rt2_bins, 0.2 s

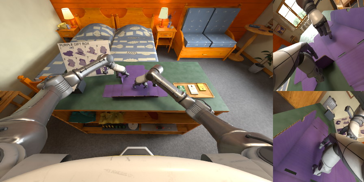R 645 -32 16, 15 -1 -99, 7 100 0, 43, tips 12 10 131, 16 91 132, 7 47 80, -10 44 71. L 747 120 38, 14 -5 -99, -5 100 -6, 23, tips 15 -23 122, 17 -79 123, 7 -47 80, -11 -43 71. Base. Head 0 52. Camera 142 -4 630, 61 0 -80, 0 -100 0

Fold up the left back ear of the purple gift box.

0 128 128 128 128 128 128 136 128 128 128 128 128 128 128 128 128 128 128 128 129 129 128 128 127 128 196 128 129 128 128 128 128 128 128 128 128 128 128 128 128 128 128 128
